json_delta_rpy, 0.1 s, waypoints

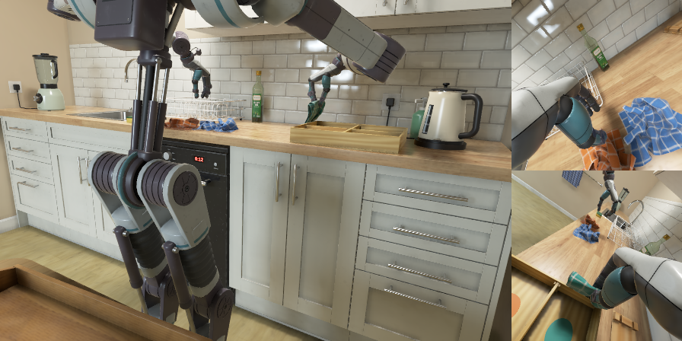R 792 -149 1058, 0 2 -100, 2 100 2, 0, tips 20 46 154, 26 65 155, 6 63 154. L 680 404 1073, 0 0 -100, -100 0 0, 46, tips 21 -25 153, 30 -91 154, 6 -91 154. Base. Camera -654 -606 1128, 86 45 -25, 47 -88 3

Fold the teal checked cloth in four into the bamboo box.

{"right": {"position": {"x": -0.3, "y": -11.2, "z": -4.6}, "rotation": {"roll": -1.0, "pitch": -0.2, "yaw": 0.1}, "thumb": {"thumb_x": 5.3, "thumb_y": 32.3, "thumb_z": -13.5}, "index": {"index_x": 3.2, "index_y": -21.2, "index_z": -9.1}, "middle": {"middle_x": 0.9, "middle_y": -9.9, "middle_z": -5.2}}, "left": {"position": {"x": -0.2, "y": -0.1, "z": 0.7}, "rotation": {"roll": 0.0, "pitch": 0.3, "yaw": -0.1}, "thumb": {"thumb_x": 0.0, "thumb_y": -0.1, "thumb_z": 0.1}, "index": {"index_x": 0.0, "index_y": -0.1, "index_z": 0.0}, "middle": {"middle_x": -0.1, "middle_y": 1.1, "middle_z": -0.1}}, "base": {"forward": -0.2, "left": -0.5, "turn_left": 0.0}}
